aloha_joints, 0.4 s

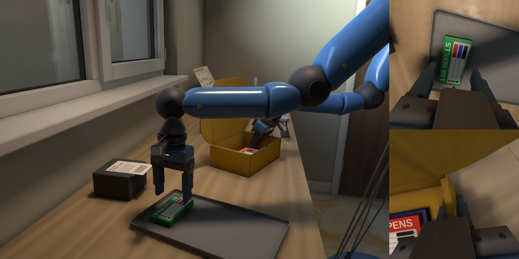R joints -32 11 83 -17 -74 42, 540 -1 25, 44 -6 -89, -14 -99 -1, 14. L joints 36 38 52 0 -90 -121, 538 550 62, 0 0 -100, -100 -8 0, 68. Torso joints 663. Base. Camera 139 1096 414, 51 -82 -27, -85 -53 1
[0.628, 0.658, 0.911, -0.004, -1.573, -2.117, 0.73, -0.562, 0.201, 1.440, -0.303, -1.287, 0.739, 0.15, 0.663, 0.000, 0.000, 0.000]

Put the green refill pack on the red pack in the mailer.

[0.630, 0.698, 0.713, -0.004, -1.413, -2.118, 0.73, -0.569, 0.192, 1.425, -0.327, -1.253, 0.762, 0.10, 0.662, 0.000, 0.000, 0.000]
